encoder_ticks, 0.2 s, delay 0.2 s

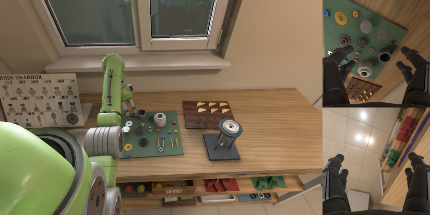R joints 30 -1 90 29 106 164 25, 473 -425 185, 0 0 -100, 64 77 0, 126, tips 18 -74 147, 18 74 147, -18 74 147, -18 -74 147. L joints 32 6 81 26 63 -145 -99, 508 443 155, 7 -5 -100, 59 81 0, 97, tips 18 58 147, 18 -55 147, -18 -55 147, -18 55 147. Torso joints 714. Base. Head 28 46. Camera 105 38 722, 61 33 -72, 47 -88 0
2392,2037,3070,2382,3251,3915,2336,126,18,-74,147,18,74,147,-18,74,147,-18,-74,147,2417,2121,2966,2344,2761,402,922,97,18,58,147,18,-55,147,-18,-55,147,-18,55,147,714,0,0,2048,2367,2569

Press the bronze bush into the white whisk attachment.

2392,2037,3071,2381,3250,3915,2335,126,18,-74,147,18,74,147,-18,74,147,-18,-74,147,2422,2136,2915,2346,2645,564,1150,68,18,47,146,18,-36,136,-18,-36,136,-18,37,137,714,0,0,2048,2367,2569
